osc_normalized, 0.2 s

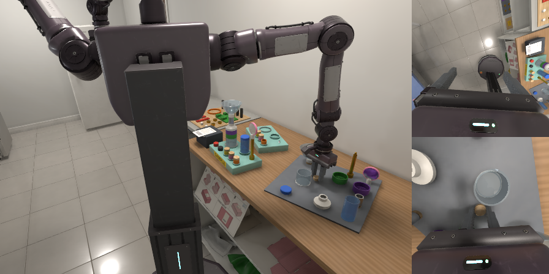R 65 -594 37, 0 0 -100, 94 34 0, 26. L 483 251 507, 0 0 -100, 0 -100 0, 110. Base. Camera -729 -56 662, 89 -9 -44, -12 -99 -5

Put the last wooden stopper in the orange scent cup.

[0.015, 0.008, 0.187, 0.000, 0.000, 0.000, 1.00, 0.000, 0.000, 0.000, 0.000, 0.000, 0.000, -1.00, 0.000, 0.000, 0.000]
